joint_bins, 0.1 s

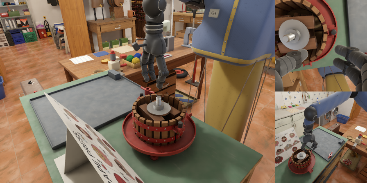R joints 114 13 -109 105 -70 19 -76, 694 83 214, 1 2 -100, -22 -98 -2, 54, tips 0 -39 177, 15 37 178, -15 37 178. Torso joints 726. Base. Camera 1109 561 520, -50 -71 -49, -81 59 -4

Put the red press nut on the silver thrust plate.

128 135 127 139 128 123 155 91 128 128 128 128 128 128 128 128 128 128 128 128 128
